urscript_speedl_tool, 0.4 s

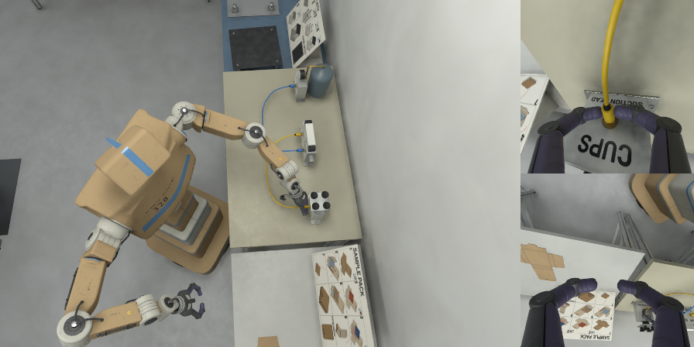R -215 1448 -14, 44 89 11, -25 0 97, 26, tips 0 -21 130, 0 21 131. L 242 1590 395, 42 87 -27, 4 28 96, 13, tips 0 16 130, 0 -14 129. Base. Camera 1642, 1 94 34, 100 -1 0

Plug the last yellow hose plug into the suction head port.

speedl(in_tool([-0.001, -0.002, 0.001, 0.00, 0.00, 0.00]), a=5) # right
rq_move(204) # right
set_thumb([0.000, 0.000, 0.000]) # right
set_index([0.000, 0.000, 0.000]) # right
speedl(in_tool([0.007, -0.001, -0.091, 0.00, 0.00, 0.00]), a=5) # left
rq_move(167) # left
set_thumb([0.000, 0.042, 0.005]) # left
set_index([0.000, -0.045, 0.006]) # left
set_base([0.000, 0.000, 0.000])
